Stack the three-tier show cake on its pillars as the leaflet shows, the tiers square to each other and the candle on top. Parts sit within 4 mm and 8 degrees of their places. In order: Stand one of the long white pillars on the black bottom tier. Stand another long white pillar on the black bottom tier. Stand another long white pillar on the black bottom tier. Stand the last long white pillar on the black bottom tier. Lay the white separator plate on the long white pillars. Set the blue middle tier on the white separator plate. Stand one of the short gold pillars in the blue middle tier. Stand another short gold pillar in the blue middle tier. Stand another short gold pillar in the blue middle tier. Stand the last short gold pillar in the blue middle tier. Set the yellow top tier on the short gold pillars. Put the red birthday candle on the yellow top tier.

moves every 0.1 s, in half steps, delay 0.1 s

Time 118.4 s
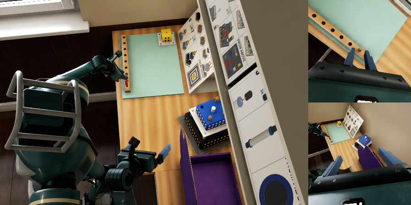C560 R500777372542555572590467473110e488801282 L464885516546585528552500415028e370852472

L513526507
L509518505500500500480
L505508504
hold
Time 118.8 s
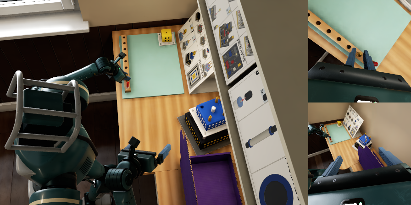C560 R500777372542555572590467473110e488801282 L467890518546585528552500415019e373853473

hold
hold
L499484498
L500466500500500500496
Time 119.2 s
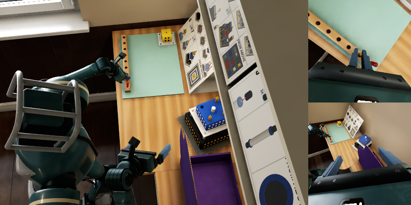C560 R500777372542555572590467473110e488801282 L467890518546585528552500415012e373854473

L503436500
L504414499500496500500
L516400495500494500500
L533400490500494500500
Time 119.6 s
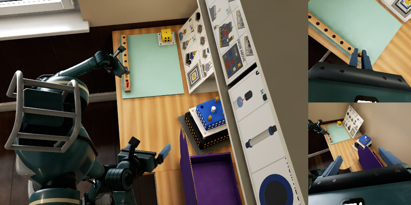C560 R500777372542555572590467473110e488801282 L467875517545584529554500416012e374851477

L555412483500494500500
L573428474500492500500
L590450466500492500500
L596466461499494498500e595456571
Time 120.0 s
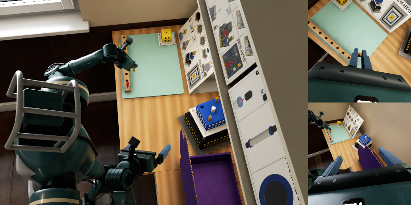C560 R500777372542555572590467473110e488801282 L480858513544584531558500418012e387848491

L597472456499494498500e597448564
L593474451499494498500e599444553
L582476449499496498500e595452535
L572478449499496498500e587456524
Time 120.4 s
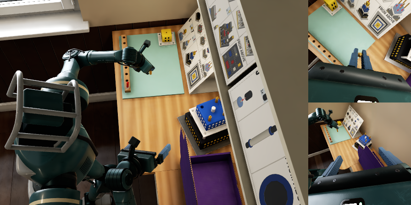C560 R500777372542555572590467473110e488801282 L500852503542585533562500422012e409837505

L567482449499496498500e587470508
L567482443499496498500
L568480438499500498500e599512474
L560480441500516500500e572494485
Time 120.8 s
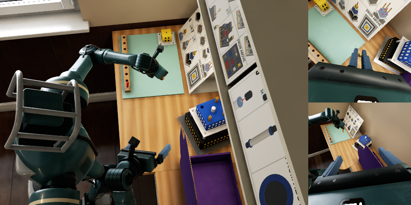C560 R500777372542556572590467473110e488801282 L514848492541585534565500424012e428831507

L552482450500530500500e543472500
L546486455499538498500
L544486456499540498500
L545488453499540498500
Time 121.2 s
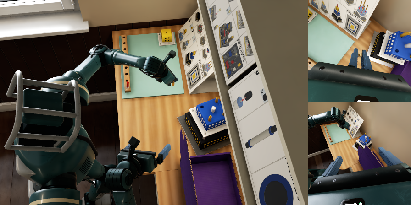C560 R500777372542555572590467473110e488801282 L525844482547585525547500412012e440828505

L546486455499538498500
L544486456500538500500
L543486454500538500500
L543486454500538500500
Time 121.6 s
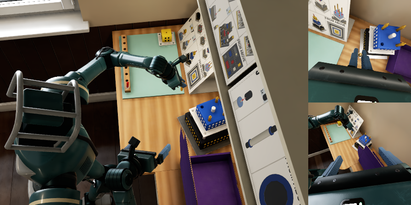C560 R500777372542555572590467473110e488801282 L534841472552585511521500402012e448829501

L541486455500538500500
L540486457499536498500
L537488459499534498500
L528490471500524500500
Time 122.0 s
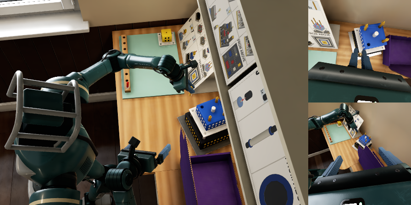C560 R500777372542555572590467473110e488801282 L543838463553584496493499400012e456828497

L517494482500516500500
L507498492
hold
hold
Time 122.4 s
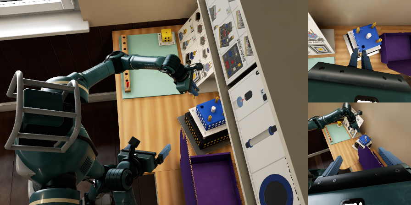C560 R500777372542555572590467473110e488801282 L546837459553585491483500401012e459828494

L513502490
L525506480
L540514469
L544522466
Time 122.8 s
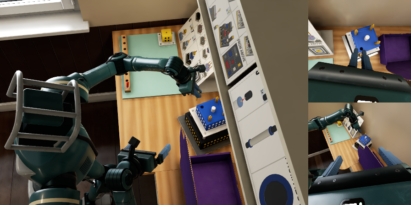C560 R500777372542555572590467473110e488801282 L550838457553585491483499401012e462828492

L530532477
L511534491
L500532500
L500528500
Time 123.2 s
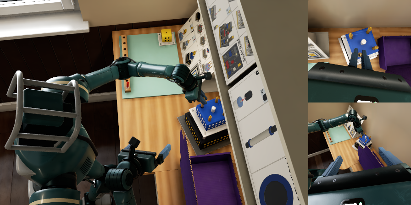C560 R500777372542555572590467473110e488801282 L555844452553584491483499401012e466830487

L500534500
L500540500
L498536501
L500524500
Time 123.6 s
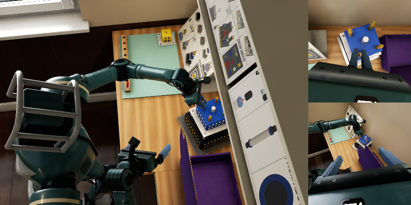C560 R500777372542555572590467473110e488801282 L555852452553584491483499401012e464833487

L500512500
L500504500
hold
hold
L500502500500500500516
